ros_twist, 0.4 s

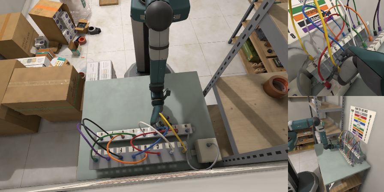R 704 80 60, 71 64 -30, 67 -74 0, 0, tips 18 37 106, 20 53 107, 7 44 63. Base. Camera 884 -10 827, -44 -3 -90, -1 100 -3

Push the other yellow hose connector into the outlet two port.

twist: {linear: {x: -0.001, y: 0.000, z: -0.005}, angular: {x: -0.01, y: 0.00, z: 0.00}}
gripper: {position: 0.001}
thumb: {thumb_x: 0.000, thumb_y: 0.000, thumb_z: 0.000}
index: {index_x: 0.000, index_y: 0.000, index_z: 0.000}
middle: {middle_x: 0.000, middle_y: 0.000, middle_z: 0.000}
cmd_vel: {linear: {x: 0.000, y: 0.000}, angular: {z: 0.000}}
